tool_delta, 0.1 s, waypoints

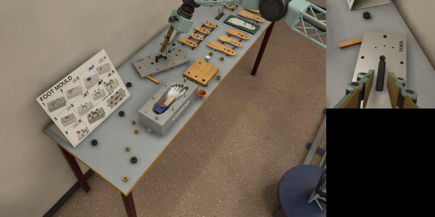R 14 1092 1306, -44 87 -23, -45 0 89, 32. Base. Camera 1187, 0 79 62, 100 -1 0

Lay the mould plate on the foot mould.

R500500519499500500500 B500501500
